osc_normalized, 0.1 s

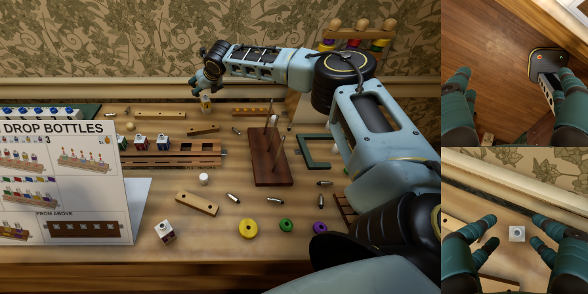R 728 -325 113, 64 -7 -77, -10 -99 0, 46, tips 19 -31 131, 19 31 131, -19 31 131, -19 -30 131. L 329 403 241, 0 0 -100, 0 -100 0, 112, tips 19 66 131, 19 -66 131, -19 -66 131, -19 66 131. Base. Head -30 48. Camera 122 -39 518, 58 -34 -74, -51 -86 0

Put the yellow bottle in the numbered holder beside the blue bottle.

[0.003, -0.002, -0.080, 0.000, 0.000, 0.000, 0.17, 0.000, 0.000, 0.000, 0.000, 0.000, 0.000, 0.000, 0.000, 0.000, 0.000, 0.000, 0.000, 0.000, 0.000, 0.000, 0.000, 0.000, 0.000, -1.00, 0.000, 0.000, 0.000, 0.000, 0.000, 0.000, 0.000, 0.000, 0.000, 0.000, 0.000, 0.000, 0.000, 0.000, 0.000, 0.000, 0.000]
